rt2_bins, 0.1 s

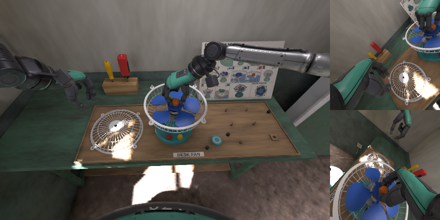R 467 -39 1029, 0 0 -100, 8 100 0, 21, tips 16 28 125, 24 63 125, 6 64 126, -10 40 65, -22 39 59. L 410 254 1090, 0 0 -100, -98 22 0, 23, tips 15 -28 124, 24 -66 125, 7 -65 126, -10 -40 66, -21 -39 60. Base. Head 0 49. Camera 88 1 1428, 64 0 -77, 0 -100 0

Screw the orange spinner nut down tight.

0 128 128 128 128 128 123 239 128 128 128 128 128 128 128 128 128 128 128 128 128 129 127 128 128 128 128 128 128 195 128 128 128 128 128 128 128 128 128 128 128 128 128 128 128 128 128 128 128 128
